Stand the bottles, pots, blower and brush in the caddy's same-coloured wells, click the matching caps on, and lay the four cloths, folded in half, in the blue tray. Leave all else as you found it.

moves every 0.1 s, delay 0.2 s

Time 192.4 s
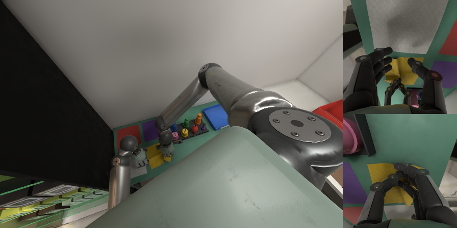C555 R490696314500600500531500405000t500497645i523498644m500509648r477496644e535578350 L454687302506600502469500595034t500527645i523475647m500475647r477475647e456636213

Rm500505499
Rt500492501i500507501m500505501
Rt500493501i500506501m500505501r500504501
Ri500506501m500504501
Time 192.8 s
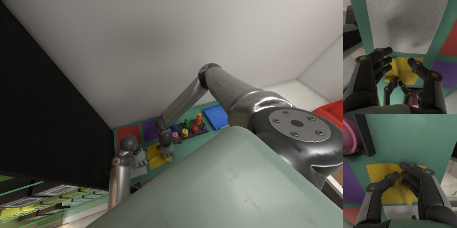C555 R490697314500600500531500405003t500490644i523509646m500510646r477510646e535578350 L454687302506600502469500595034t500527645i523475647m500475647r477475647e456636212

Rt500490501i500509501m500508501r500507501
Rt500489501i500511501m500510501r500509501
Rt500489501i500511501m500510501r500510501
hold
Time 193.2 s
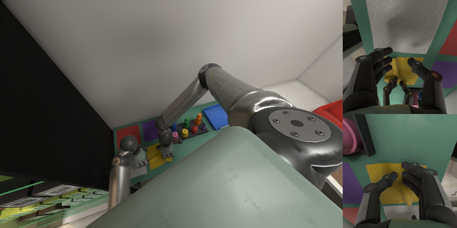C555 R490697314500600500531500405011t500485644i523513646m500514646r477513646e535578350 L454687302506600502469500595034t500527645i523475647m500475647r477475647e456636212

Rt500490501i500510501m500510501r500510501
Rt500490500i500511501m500511500r500511500
Ri500509501r500511500
Rt500491500i500505500m500510500r500510500
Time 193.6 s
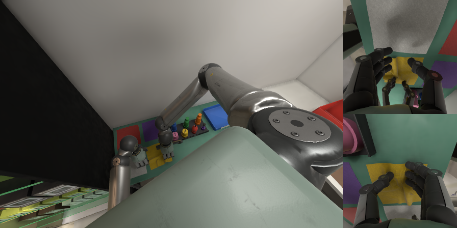C555 R490697314500600500531500405027t500476645i523522646m500521646r477520646e535578350 L454687302506600502469500595034t500527645i523475647m500475647r477475647e456636212

Rt500492500i500505500m500509500r500510500
Rt500499500i500502500m500503500r500503500
R500501499t500508499i500496500m500496500r500496500
Rt500516497i500492499m500491499r500491499
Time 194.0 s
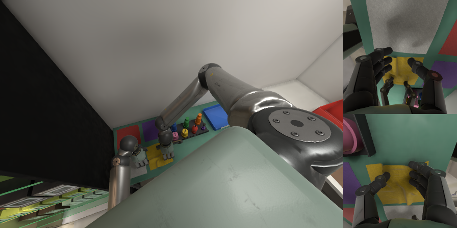C555 R490697314500600500531500405044t500468645i523528646m500530646r477530646e535578350 L454687302506600502469500595034t500527645i523475647m500475647r477475647e456636212

Rt500517496i500491499m500490499r500490499
hold
Rt500505499i500498500m500497500r500497500
R498500500t500494502i500504501m500503501r500503501
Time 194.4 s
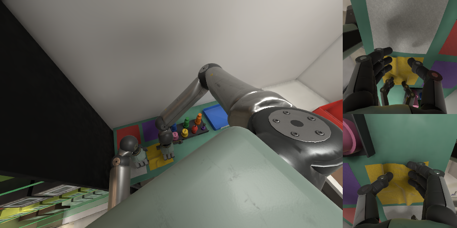C555 R491697314500600500531500405029t500478643i523523646m500525645r477524645e535578350 L454687302506600502469500595034t500527645i523475647m500475647r477475647e456636212

Rt500486503i500509501m500508501r500508501
Rt500486503i500509501m500508501r500509501
Rm500506501
Rt500494501m500504501
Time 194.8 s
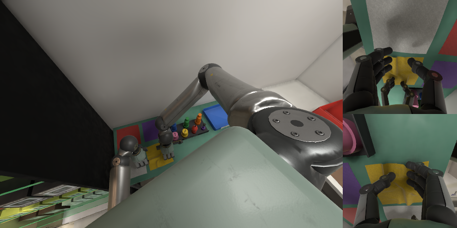C555 R490697314500600500531500405027t500479643i523523646m500524646r477524646e535578349 L454687302506600502469500595034t500527645i523475647m500475647r477475647e456636212

hold
Rt500497501m500503501
R499500500t500495501i500503500m500506501r500503501
R499499500t500494501
R499497501m500506500r500502500
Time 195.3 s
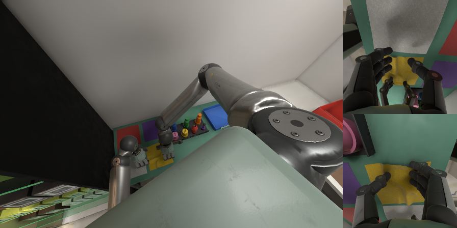C555 R490697314500600500531500405041t500470644i523529646m500529646r477530646e535578350 L454687302506600502469500595034t500527645i523475647m500475647r477475647e456636212

R499496501m500501500
R499497500t500500499m500499500
Rt500501500m500498500
hold
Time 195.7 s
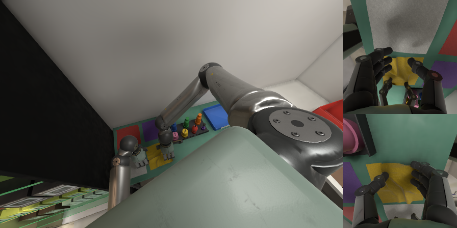C555 R490695314500600500531500405052t500465645i523532646m500534647r477532647e536577350 L454687302506600502469500595034t500527645i523475647m500475647r477475647e456636212

Rt500501500
hold
R498500503499500499500
R497500506497500499500
R497502506497500499500
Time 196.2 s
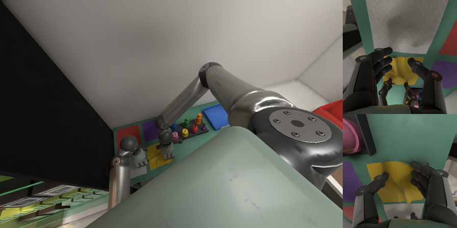C555 R491695314500600500531500405049t500466645i523532646m500533647r477532646e536577350 L454687302506600502469500595034t500527645i523475647m500475647r477475647e456636212

R499503504
R499504501
R499504500
R499504500
